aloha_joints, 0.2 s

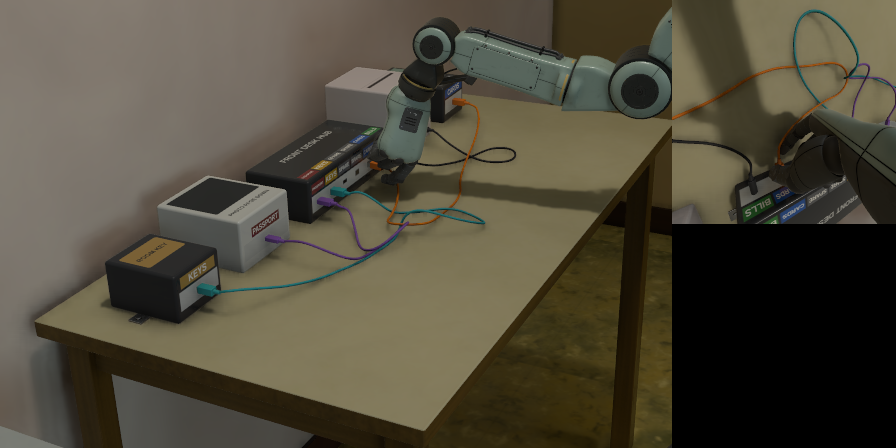R joints 6 27 78 1 -80 -120, 742 -106 52, 55 -56 -61, -4 72 -69, 3, tips 26 48 149, 28 92 151, 7 49 77, -13 45 71. Torso joints 665. Base. Camera 340 1756 805, 24 -88 -42, -97 -24 -5
[0.103, 0.476, 1.354, 0.025, -1.400, -2.087, 0.03, 0.026, 0.048, 0.149, 0.028, 0.092, 0.151, 0.007, 0.049, 0.077, -0.013, 0.045, 0.071, 0.665, 0.000, 0.000, 0.000]

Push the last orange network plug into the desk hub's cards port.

[0.116, 0.473, 1.361, 0.062, -1.408, -2.090, 0.03, 0.026, 0.048, 0.149, 0.027, 0.092, 0.151, 0.007, 0.049, 0.077, -0.013, 0.045, 0.071, 0.665, 0.000, 0.000, 0.000]
